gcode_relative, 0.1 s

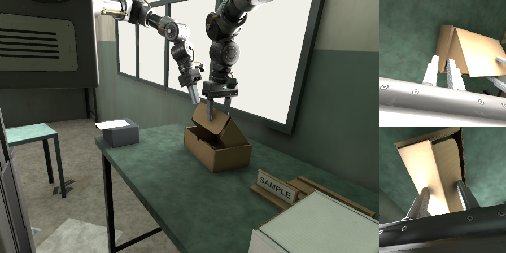R 521 38 161, 4 5 -100, -100 1 -4, 53. L 536 228 172, 17 -38 -91, -2 -93 38, 18. Base. Camera 95 -570 372, 44 84 -33, 89 -45 6

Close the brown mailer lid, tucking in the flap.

T1 G91 G1 X-3.5 Y1.0 Z-5.7 A0.1 B-2.5 C0.0 S51.9
